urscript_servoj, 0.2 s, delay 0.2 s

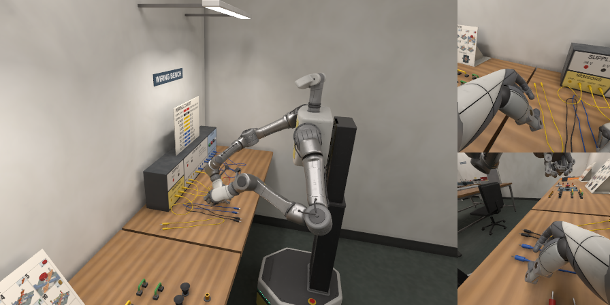R joints 63 10 -75 68 115 -62 -30, 462 159 42, -60 -4 -80, -7 100 0, 12, tips 16 30 122, 18 71 124, 7 47 80, -11 43 71. L joints -19 53 -1 137 25 -57 86, 483 397 183, 35 -49 -80, -82 -58 0, 13, tips 16 -31 122, 18 -71 123, 6 -47 80, -11 -43 71. Torso joints 803. Base. Camera 106 1569 932, 24 -90 -37, -96 -26 2
servoj([1.0954, 0.1754, -1.3102, 1.1810, 2.0088, -1.0857, -0.5228]) # right
rq_move(225) # right
set_thumb([0.016, 0.030, 0.122]) # right
set_index([0.018, 0.071, 0.124]) # right
set_middle([0.007, 0.047, 0.080]) # right
set_ring([-0.011, 0.043, 0.071]) # right
servoj([-0.3237, 0.9300, -0.0246, 2.3852, 0.4345, -0.9888, 1.4942]) # left
rq_move(224) # left
set_thumb([0.016, -0.031, 0.122]) # left
set_index([0.018, -0.071, 0.123]) # left
set_middle([0.006, -0.047, 0.080]) # left
set_ring([-0.011, -0.043, 0.071]) # left
set_torso([0.803])
set_base([0.000, 0.000, 0.0000])

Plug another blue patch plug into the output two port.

servoj([1.0919, 0.1649, -1.3128, 1.1618, 2.0029, -1.0909, -0.5316]) # right
set_index([0.017, 0.071, 0.124]) # right
servoj([-0.3239, 0.9300, -0.0242, 2.3844, 0.4355, -0.9872, 1.4936]) # left
rq_move(226) # left
set_thumb([0.016, -0.030, 0.122]) # left
set_index([0.018, -0.070, 0.123]) # left
set_middle([0.006, -0.048, 0.080]) # left
set_base([0.000, 0.000, 0.0004])
